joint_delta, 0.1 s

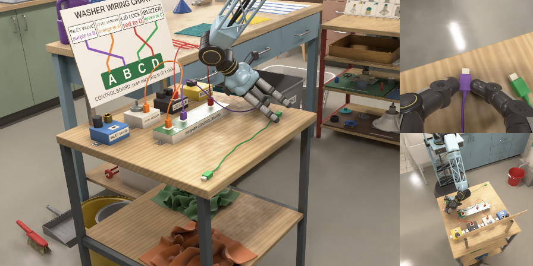R joints 3 61 -4 78 -38 62 -134, 772 -222 23, -27 -57 -78, -90 43 0, 14, tips 0 -22 176, 30 122 159, 0 16 178, -30 123 158. Torso joints 567. Base. Camera 40 1140 619, 53 -74 -41, -82 -57 -5

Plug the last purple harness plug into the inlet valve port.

R503496503501503506492486t500507497i500492506m500490496r500491507
